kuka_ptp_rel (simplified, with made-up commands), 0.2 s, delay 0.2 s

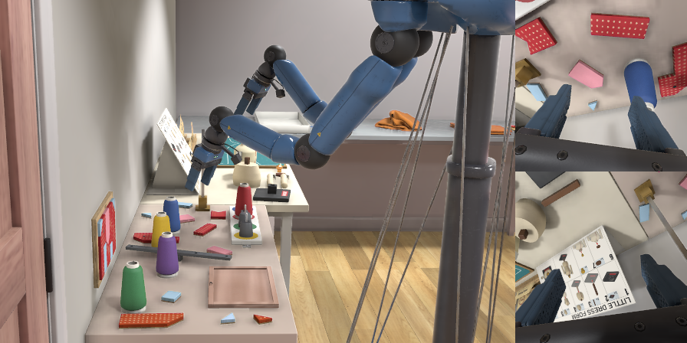R joints 10 32 106 3 -110 -4, 642 -300 324, 48 -3 -88, 7 100 0, 94. L joints -18 30 76 -2 -84 6, 668 38 145, 37 -7 -93, 20 98 0, 72. Torso joints 732. Base. Camera -121 1815 646, 31 -92 -23, -95 -32 2

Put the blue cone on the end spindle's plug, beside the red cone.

R: PTP_REL {A1 0.09, A2 -0.04, A3 0.12, A4 0.08, A5 -0.05, A6 -0.03}
L: PTP_REL {A1 2.56, A2 -0.26, A3 -0.28, A4 1.00, A5 1.58, A6 -2.46}
